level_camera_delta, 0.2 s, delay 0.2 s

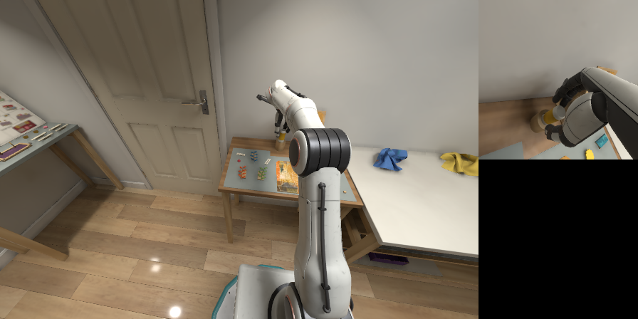R 247 513 775, 1 100 0, 74 -1 67, 54, tips 22 29 176, 34 104 178, 9 104 178, -14 57 94, -30 56 84. Base. Camera 638, 0 69 73, 100 0 0

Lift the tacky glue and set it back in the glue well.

R500506500500500500496t500503500i500496500m500497500r499500499l500500500 B500500500
